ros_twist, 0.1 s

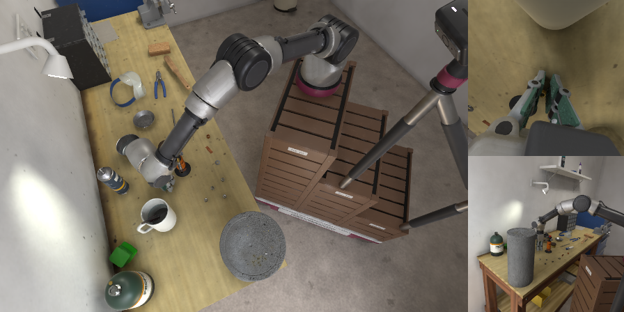R 675 514 741, -2 -2 -100, 98 18 -2, 13. Camera 301 731 1611, 18 -43 -89, -93 -36 -2

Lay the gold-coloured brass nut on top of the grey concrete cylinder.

twist: {linear: {x: 0.008, y: 0.007, z: 0.146}, angular: {x: 0.00, y: 0.00, z: 0.00}}
gripper: {position: 0.000}
